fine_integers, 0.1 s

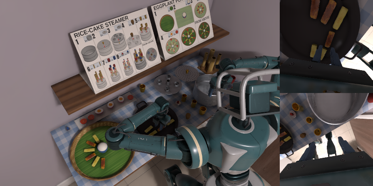R 335 -154 187, 0 0 -100, -4 -100 0, 76. L 321 214 52, 0 0 -100, -90 -44 0, 27. Base. Camera -276 567 1090, 63 -24 -74, -36 -93 0
33479,-15399,18706,31360,-658,-53,7597,32056,21389,5241,26655,-16614,-46,2659,0,0,0

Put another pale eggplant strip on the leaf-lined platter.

33474,-15404,18741,31371,-656,-56,7597,33284,16215,5142,25443,-18273,-21,2659,6,-1,1
